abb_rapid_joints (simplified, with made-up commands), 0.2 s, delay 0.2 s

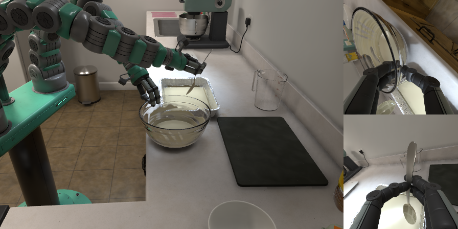R joints -12 12 6 19 76 12 5, 847 53 220, 63 69 -35, 63 -72 -27, 0, tips 0 8 133, 12 15 148, -12 15 148. L joints -20 8 -1 26 22 4 -33, 702 -59 96, 60 -29 -75, -59 47 -66, 0, tips 0 8 144, 12 -9 146, -12 -9 147. Camera 996 -953 597, -21 84 -51, 97 25 2
T_ROB_R: MoveAbsJ [-11.8,12.2,6.5,19.2,75.6,12.0,4.8], v10, fine, tool0;
T_ROB_R: g_MoveTo 0.0;
T_ROB_R: Set_thumb [0.0,8.0,133.2];
T_ROB_R: Set_index [11.5,15.1,148.0];
T_ROB_R: Set_middle [-11.5,15.3,147.7];
T_ROB_L: MoveAbsJ [-20.4,7.5,-1.1,25.8,21.7,4.4,-33.1], v10, fine, tool0;
T_ROB_L: g_MoveTo 0.5;
T_ROB_L: Set_thumb [0.0,8.3,144.4];
T_ROB_L: Set_index [11.5,-9.1,146.4];
T_ROB_L: Set_middle [-11.5,-9.5,146.6];

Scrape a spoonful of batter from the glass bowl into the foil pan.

T_ROB_R: MoveAbsJ [1.3,10.3,-5.3,18.9,68.7,10.1,46.2], v300, fine, tool0;
T_ROB_R: Set_thumb [0.0,12.2,132.0];
T_ROB_R: Set_index [11.5,1.6,143.3];
T_ROB_R: Set_middle [-11.5,0.6,141.2];
T_ROB_L: MoveAbsJ [-20.6,7.4,-0.8,26.0,21.6,4.0,-33.3], v10, fine, tool0;
T_ROB_L: g_MoveTo 0.0;
T_ROB_L: Set_thumb [0.0,-7.4,138.0];
T_ROB_L: Set_index [11.5,16.0,132.2];
T_ROB_L: Set_middle [-11.5,17.6,128.8];
